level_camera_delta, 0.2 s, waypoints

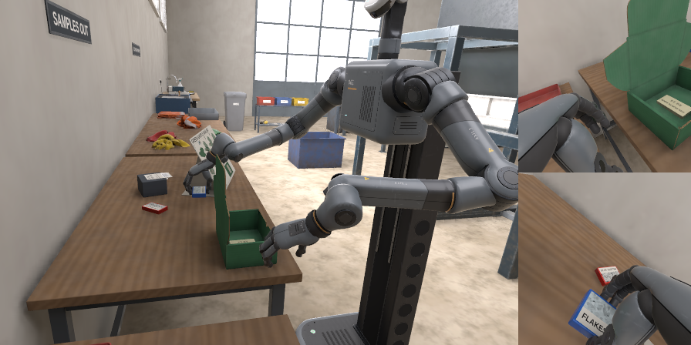R -230 479 1253, -1 100 0, -99 -1 -17, 50, tips 16 12 124, 26 78 125, 6 78 124, -15 79 121. L 81 437 729, -2 91 42, 100 0 6, 60, tips 16 -9 123, 27 -84 125, 6 -85 125, -16 -85 121. Base. Camera 563, 1 30 95, 100 -4 0

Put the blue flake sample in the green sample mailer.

R620480410500488500486t501517498i499492499m500496500r500498499 L501500500500500500499t500500500i500500500m500500500r500501500 B500500500
